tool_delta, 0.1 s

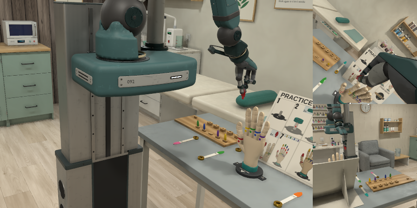R 333 285 1095, 4 100 3, 84 -5 54, 0, tips 15 37 124, 17 52 126, 6 44 69. Base. Camera 587, 1 31 95, 100 -5 0

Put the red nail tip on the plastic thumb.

R499499512501500501501t500503499i500496499m500500501 B500500500
